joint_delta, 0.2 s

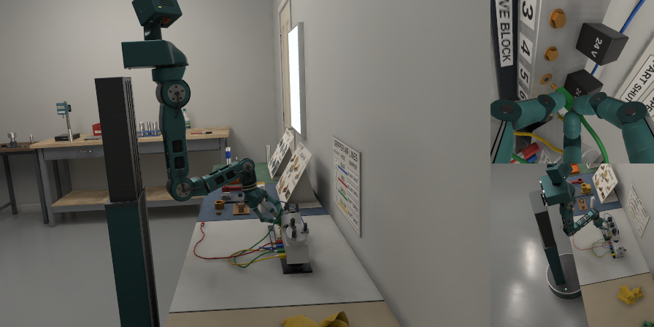R joints -16 -7 114 -5 -100 42, 441 18 101, 68 -32 -66, 58 -31 75, 9, tips 0 -17 152, 9 5 150, -9 5 150. Torso joints 770. Base. Camera 158 -1512 646, 10 97 -20, 99 -12 -6

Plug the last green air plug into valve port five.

R492500488489509506491i487492492m512492492 B500500500
